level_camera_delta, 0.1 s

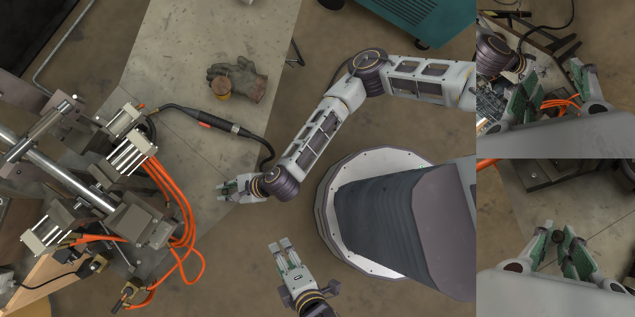R -41 1027 28, -64 76 -7, -10 1 99, 19. L 110 847 -137, -23 85 47, 31 52 -80, 60. Camera 1082, 0 99 13, 100 0 0

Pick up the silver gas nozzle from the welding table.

R500501500500500499481 L500500500
